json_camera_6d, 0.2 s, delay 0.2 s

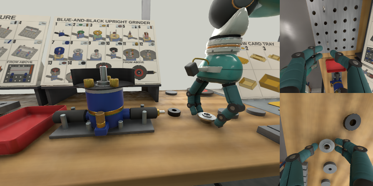R 177 56 264, -1 96 28, -31 -27 91, 44, tips 0 -31 146, 12 30 147, -12 30 146. L -479 -81 114, 0 96 28, 7 -28 96, 19, tips 0 19 145, 12 -18 146, -12 -18 147. Base. Head -6 16. Camera 148, 0 -96 -27
{"right": {"position": [0.177, 0.056, 0.264], "rotation": [-0.951, 0.079, -0.300, -0.310, -0.271, 0.911], "gripper": 0.044, "thumb": [0.000, -0.031, 0.146], "index": [0.012, 0.030, 0.147], "middle": [-0.012, 0.030, 0.146]}, "left": {"position": [-0.479, -0.081, 0.114], "rotation": [-0.998, -0.019, 0.064, 0.066, -0.275, 0.959], "gripper": 0.019, "thumb": [0.000, 0.019, 0.145], "index": [0.012, -0.018, 0.146], "middle": [-0.012, -0.018, 0.147]}, "base": [0.000, 0.000, 0.000], "head": [-0.107, 0.276]}

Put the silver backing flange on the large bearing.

{"right": {"position": [0.177, 0.056, 0.264], "rotation": [-0.951, 0.078, -0.299, -0.309, -0.274, 0.911], "gripper": 0.021, "thumb": [0.000, -0.016, 0.142], "index": [0.012, 0.020, 0.145], "middle": [-0.012, 0.020, 0.145]}, "left": {"position": [-0.479, -0.081, 0.114], "rotation": [-0.998, -0.019, 0.064, 0.066, -0.275, 0.959], "gripper": 0.019, "thumb": [0.000, 0.020, 0.145], "index": [0.012, -0.019, 0.146], "middle": [-0.012, -0.018, 0.147]}, "base": [0.000, 0.000, 0.000], "head": [-0.108, 0.276]}
